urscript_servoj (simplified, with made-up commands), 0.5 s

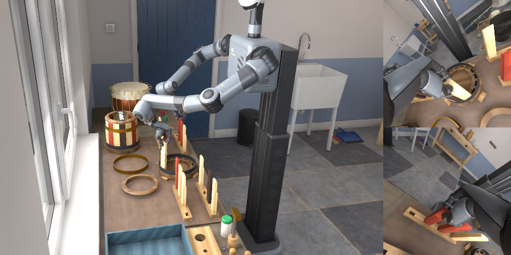R joints 22 69 -53 111 86 -97 -136, 339 -329 181, 1 0 -100, -100 2 -1, 5, tips 17 37 123, 25 59 124, 6 57 124, -13 40 61. L joints 54 15 -56 58 87 -100 -116, 502 34 193, -3 0 -100, 95 30 -3, 5, tips 18 -36 123, 25 -59 124, 6 -57 124, -14 -43 56. Torso joints 837. Base. Camera 794 1618 980, -24 -89 -40, -97 25 3
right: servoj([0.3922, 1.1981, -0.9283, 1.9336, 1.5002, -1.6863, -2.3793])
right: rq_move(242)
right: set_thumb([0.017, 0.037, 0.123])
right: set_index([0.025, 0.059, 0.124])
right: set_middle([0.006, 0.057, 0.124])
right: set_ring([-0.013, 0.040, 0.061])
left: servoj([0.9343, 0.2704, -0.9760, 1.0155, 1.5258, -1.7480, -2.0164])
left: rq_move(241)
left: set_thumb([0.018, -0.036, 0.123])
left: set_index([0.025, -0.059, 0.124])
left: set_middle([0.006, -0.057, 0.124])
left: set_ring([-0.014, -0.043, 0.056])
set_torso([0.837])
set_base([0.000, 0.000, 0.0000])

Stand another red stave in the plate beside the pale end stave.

right: servoj([0.3932, 1.1974, -0.9280, 1.9328, 1.5000, -1.6863, -2.3794])
right: rq_move(255)
right: set_thumb([0.022, 0.070, 0.105])
right: set_index([0.024, 0.041, 0.117])
right: set_middle([0.006, 0.041, 0.115])
right: set_ring([-0.013, 0.042, 0.057])
left: servoj([0.9359, 0.2573, -0.9809, 0.9864, 1.5198, -1.7401, -2.0333])
left: rq_move(255)
left: set_thumb([0.020, -0.054, 0.116])
left: set_index([0.024, -0.049, 0.120])
left: set_middle([0.006, -0.049, 0.120])
left: set_ring([-0.013, -0.042, 0.056])
set_base([0.000, 0.000, 0.0004])
